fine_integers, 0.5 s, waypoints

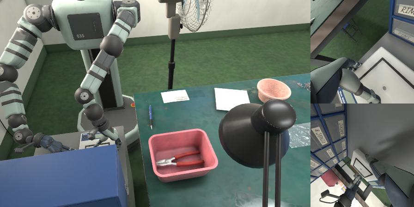R 573 -131 101, 29 84 46, 17 42 -89, 24, tips 46 87 62, 23 120 81, 4 128 86, -16 121 83. L 575 33 52, 12 -41 -90, 1 -91 41, 81, tips 13 11 103, 18 -89 104, 4 -90 105, -10 -91 102. Camera 1115 157 829, -70 12 -70, 17 98 0
57280,-13091,10087,-10900,1671,-3148,2441,4646,8737,6250,2261,12039,8112,381,12836,8604,-1563,12064,8259,57493,3276,5230,27121,446,1654,8060,1269,1072,10317,1796,-8874,10425,356,-9015,10548,-1004,-9051,10246

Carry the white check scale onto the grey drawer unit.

57169,-11918,9567,-10320,1700,-3045,1986,4721,8753,6270,2253,12017,8132,160,11906,9500,-1747,11102,9157,57282,2250,4320,26912,361,1597,7388,1268,1076,10344,1705,-8650,10398,302,-7856,10702,-1047,-8521,10300
